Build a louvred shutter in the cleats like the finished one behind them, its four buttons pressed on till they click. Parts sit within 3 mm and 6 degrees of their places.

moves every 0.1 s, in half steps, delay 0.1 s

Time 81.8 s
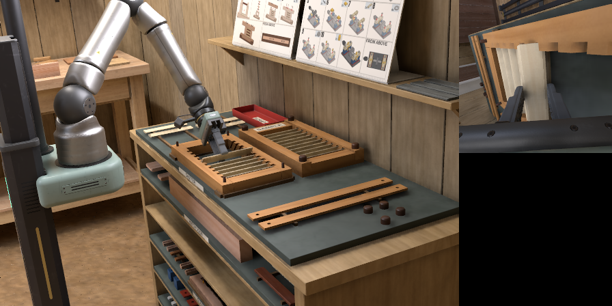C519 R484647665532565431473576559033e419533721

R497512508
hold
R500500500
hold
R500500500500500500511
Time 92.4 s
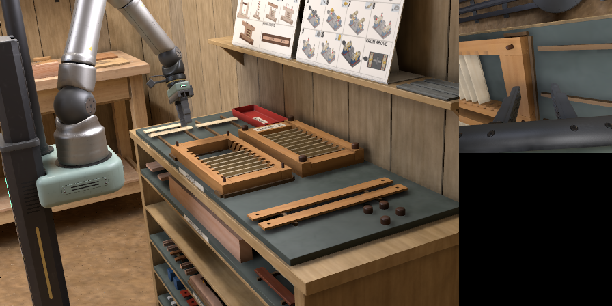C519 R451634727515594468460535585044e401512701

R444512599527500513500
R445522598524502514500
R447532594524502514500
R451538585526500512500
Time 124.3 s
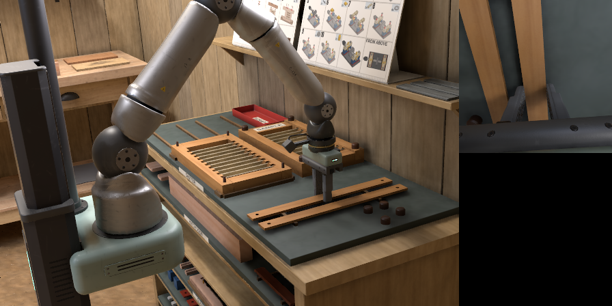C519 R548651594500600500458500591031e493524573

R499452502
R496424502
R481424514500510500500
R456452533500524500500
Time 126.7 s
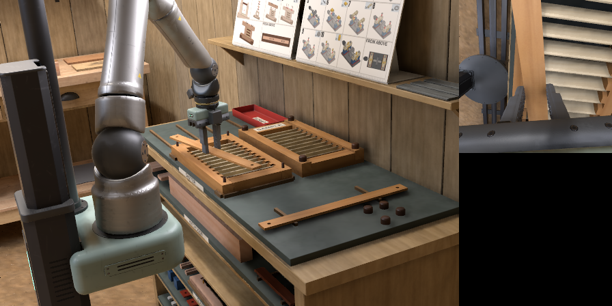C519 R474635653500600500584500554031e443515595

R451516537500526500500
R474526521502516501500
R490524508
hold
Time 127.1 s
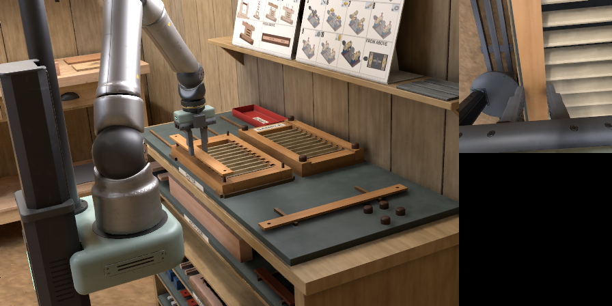C519 R467640659500600501591500542031e440518600

R500502500500500500500
hold
hold
R501500498
R502504497497502501500
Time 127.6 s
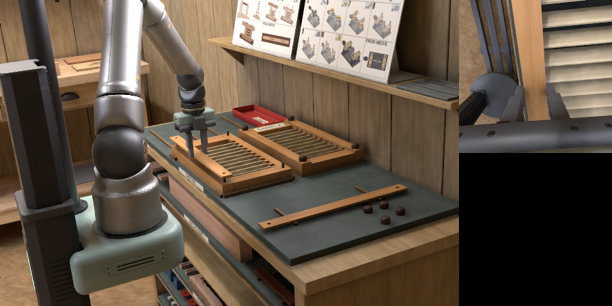C519 R467640659500600501591500542031e440518600

R502508497
R501510498
R500510500
R500510500
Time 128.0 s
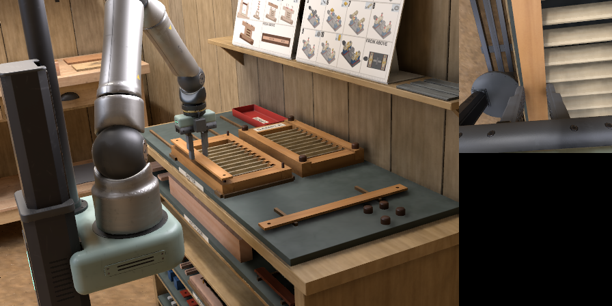C519 R467642658499600500591501542031e440519601

R500512500
R500510500
R500510500
R500510500
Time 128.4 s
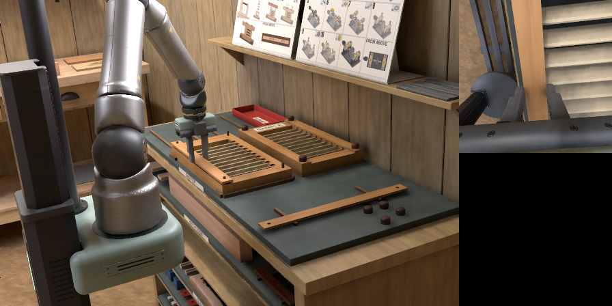C519 R467645658500600499591501542031e440520603

hold
R500500500
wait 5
R500500500500500500515
hold
hold
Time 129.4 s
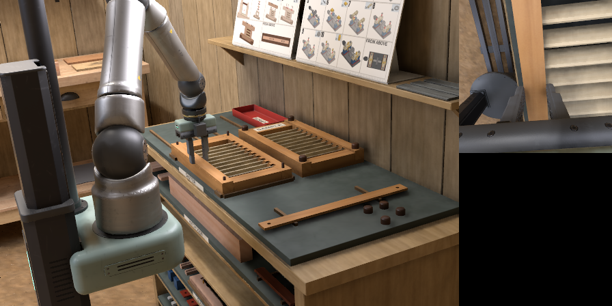C519 R467645658500600499591501542046e440520603

hold
hold
R500488500
R500472500
R510456492500494500500
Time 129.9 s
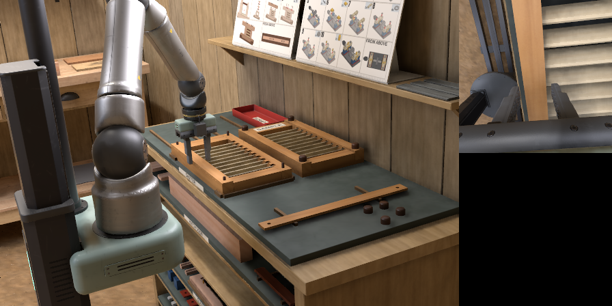C519 R467643658500600499591501542046e440519601

R525448481500486500500
R544460462500478500500
R563484446500468500500
R574498436500462500500
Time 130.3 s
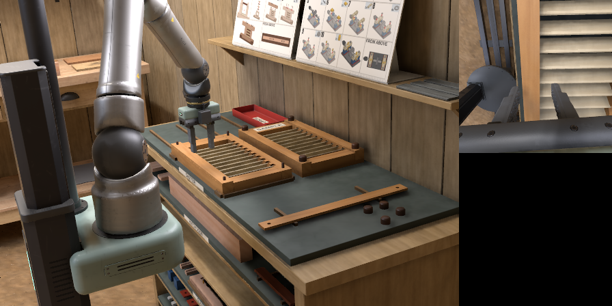C519 R474634652500600500585501553046e444514593

R575500434500462500500
R574500436500462500500
R575500434500462500500
R575500434498462499500
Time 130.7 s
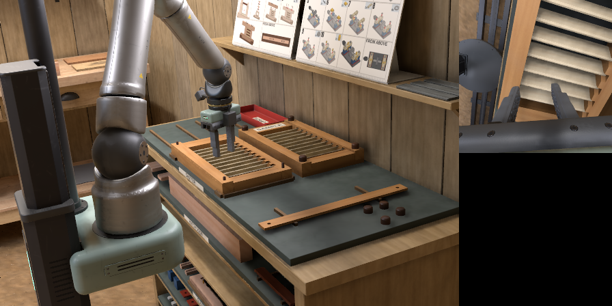C519 R491634637500600500565500576046e453511586

R574500436498462499500
R574500436500462500500
R575500434500464500500
R575500434500462500500
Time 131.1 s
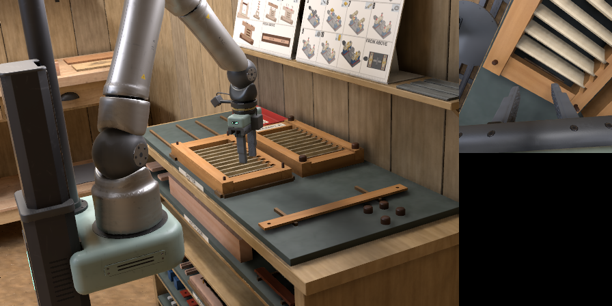C519 R507634623500600500541500591046e461511580

R574500436500462500500
R574500436500462500500
R574500436498462499500
R575500434498462499500
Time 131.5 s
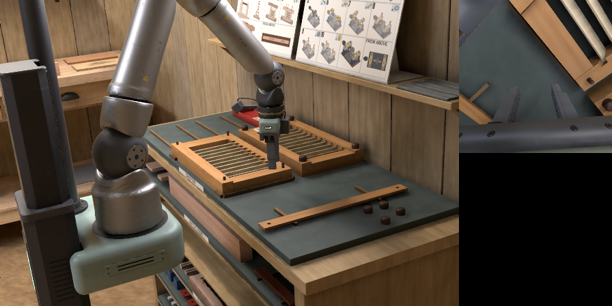C519 R523634608500600500513500599046e470512575

R575502434500462500500
R574506436500462500500
R574510436500462500500
R573514438500464500500
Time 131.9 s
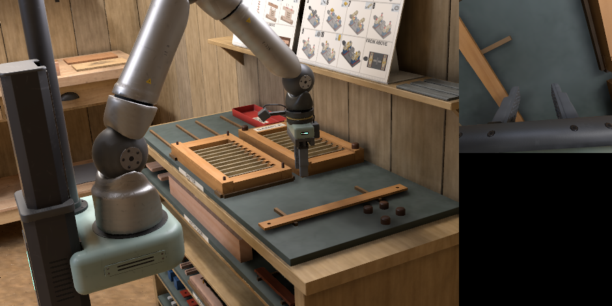C519 R540635593500600500483500599046e480515569

R569516440500464500500
R554514452501470498500
R537510469499480497500
R520506484498490499500
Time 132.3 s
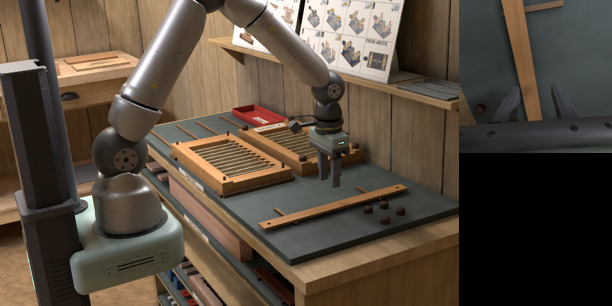C519 R553638581500600500460500592046e489519565

hold
hold
hold
R500512500
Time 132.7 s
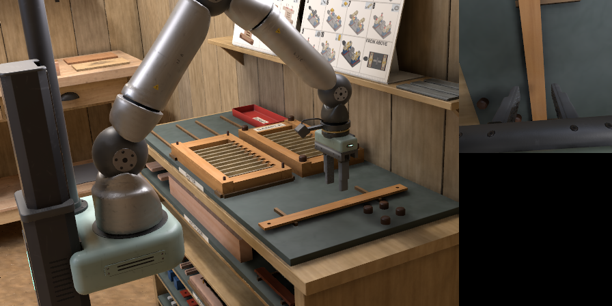C519 R555639580500600500457500591046e490519564

R500528500
R499544502
R499552502
R499544502
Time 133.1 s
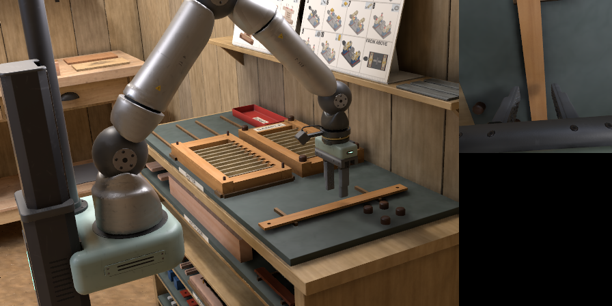C519 R555646580500600500458500591046e494523566

R497532501
R497518501
R500506500
hold
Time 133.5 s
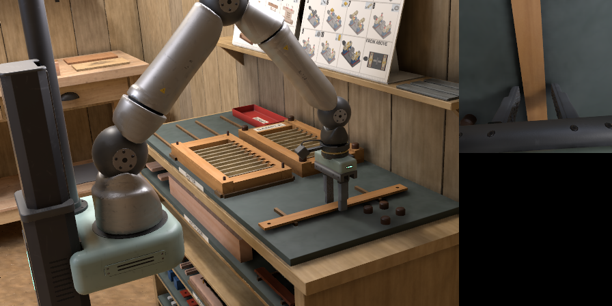C519 R554652580500600500458500591046e496525567

hold
R500498500501500498460
R500500500501500498460
R500500500500500500460
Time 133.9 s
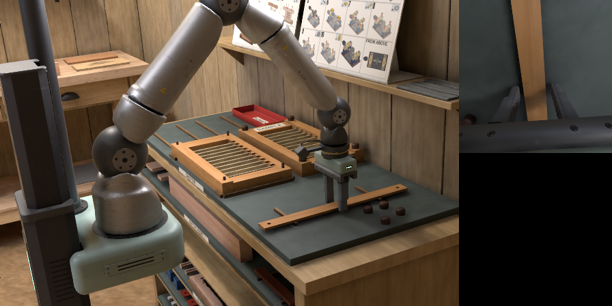C519 R554652580500600500458500591031e496525566

R500500500500500500490
R500498500500500500490
R500484500500500500490
R502466501
R499438502500502500500
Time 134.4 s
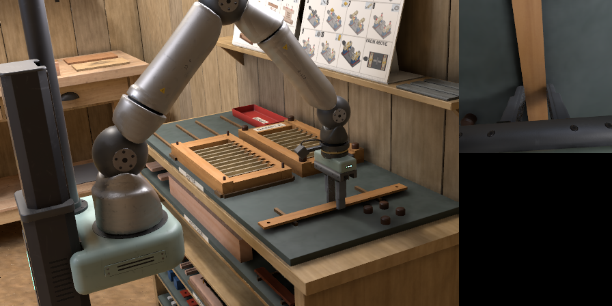C519 R554649580501600500458500591031e494523566

R495420511499506502500
R480436537499516502500
R469468566500528500500
R462490576500536500500
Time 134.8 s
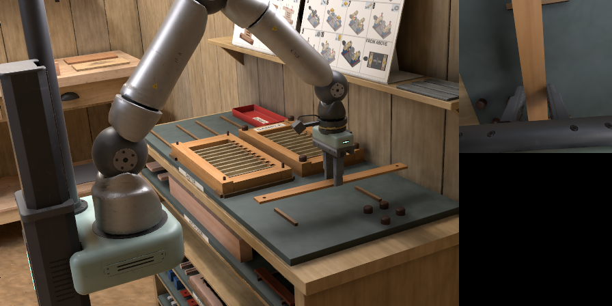C519 R552636586500600500466500594031e485517568

R461498577500536500500
R461500577500536500500
R460500579502536501500
R460500579502536501500
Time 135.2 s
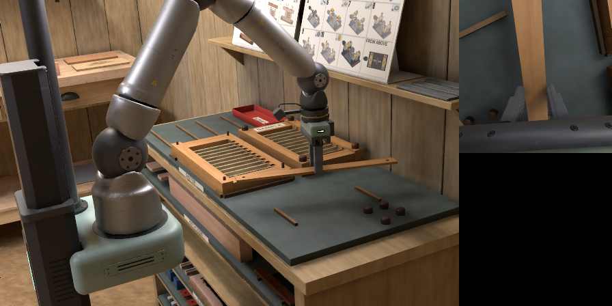C519 R543635604500600500494500600031e480517577

R462500578500536500500
R462500578500536500500
R461500577500536500500
R461500577500536500500
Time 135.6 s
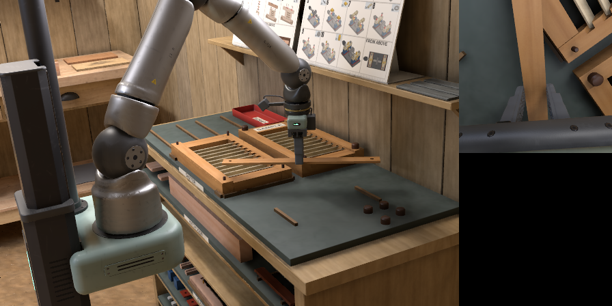C519 R535635621500600500522500598031e475519586

R461500577500536500500
R462500578502536501500
R461500577502536501500
R461500577500536500500
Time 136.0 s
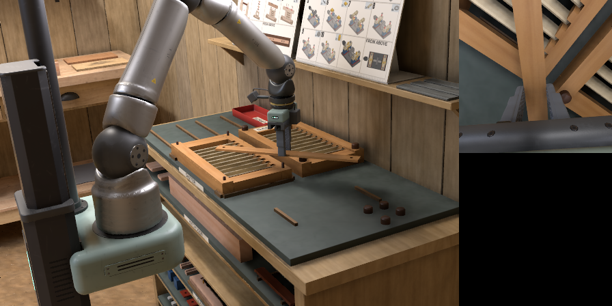C519 R526635639499600500548500588031e470522595

R461500577501536498500
R460500579501536498500
R461500577500536500500
R462500578500536500500
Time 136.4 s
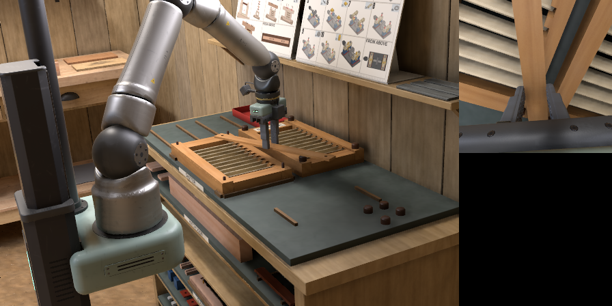C519 R518635656500600500571500571031e464526605

R462500578500538500500
R462506576502536501500
R465512568502532501500
R478522543501520498500
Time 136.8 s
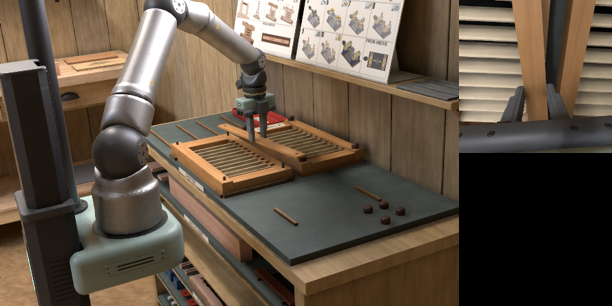C519 R509636673499600500588500548031e459534614

R490528519501508498500
R498518506
hold
R500500500500500500500
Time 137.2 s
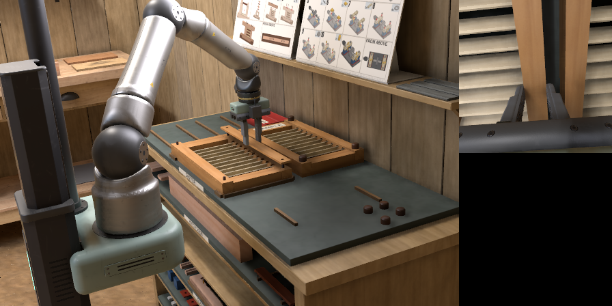C519 R507640678500600500591500542031e458536616

hold
hold
R499504497499500502500
R499508497
R501510498
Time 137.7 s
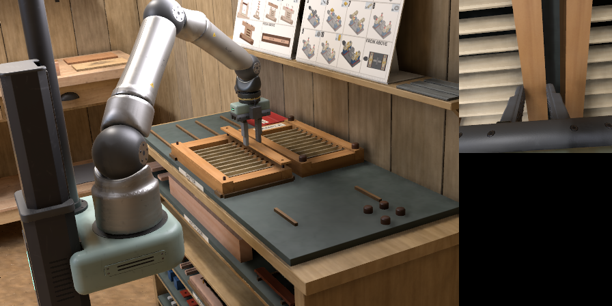C519 R507641677499600500591501542031e459537617

R500510500
R500510500
R500512500
R500512500
